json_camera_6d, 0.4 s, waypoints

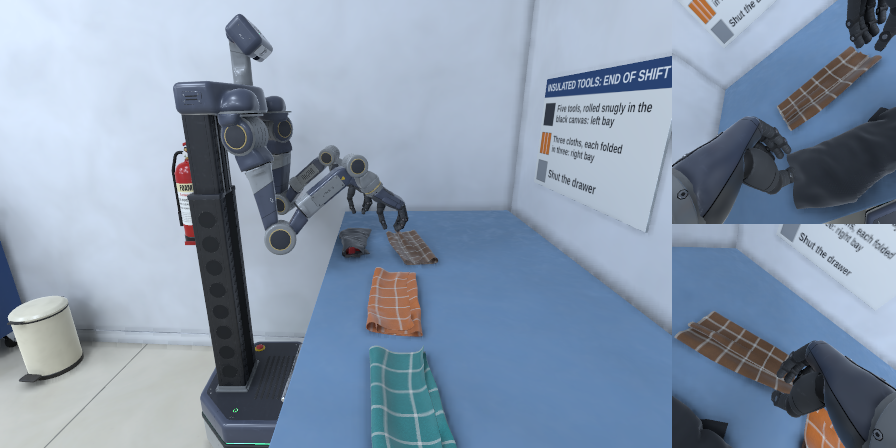R 175 3 1139, 4 90 43, 100 -5 2, 19, tips 15 30 125, 21 64 125, 4 64 125, -12 65 122, -27 67 109. L 88 -52 1369, 0 97 25, -100 -1 4, 20, tips 15 -30 124, 21 -65 126, 4 -64 125, -13 -65 122, -27 -67 109. Base. Camera 1282, -4 -95 -30
{"right": {"position": [0.175, 0.003, 1.139], "rotation": [-0.036, -0.427, 0.903, 0.999, -0.049, 0.017], "gripper": 0.019, "thumb": [0.015, 0.030, 0.125], "index": [0.021, 0.064, 0.125], "middle": [0.004, 0.064, 0.125], "ring": [-0.012, 0.065, 0.122], "little": [-0.027, 0.067, 0.109]}, "left": {"position": [0.088, -0.052, 1.369], "rotation": [-0.042, 0.251, -0.967, -0.999, -0.011, 0.041], "gripper": 0.020, "thumb": [0.015, -0.030, 0.124], "index": [0.021, -0.065, 0.126], "middle": [0.004, -0.064, 0.125], "ring": [-0.013, -0.065, 0.122], "little": [-0.027, -0.067, 0.109]}, "base": [0.000, 0.000, 0.000]}

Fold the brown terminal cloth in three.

{"right": {"position": [0.175, 0.003, 1.138], "rotation": [-0.036, -0.428, 0.903, 0.999, -0.050, 0.017], "gripper": 0.019, "thumb": [0.015, 0.030, 0.124], "index": [0.021, 0.063, 0.125], "middle": [0.004, 0.065, 0.125], "ring": [-0.012, 0.065, 0.122], "little": [-0.027, 0.068, 0.109]}, "left": {"position": [0.099, -0.067, 1.357], "rotation": [-0.040, 0.236, -0.971, -0.999, 0.020, 0.046], "gripper": 0.020, "thumb": [0.014, -0.029, 0.124], "index": [0.021, -0.065, 0.126], "middle": [0.004, -0.064, 0.125], "ring": [-0.013, -0.065, 0.122], "little": [-0.027, -0.067, 0.109]}, "base": [0.000, 0.000, 0.000]}
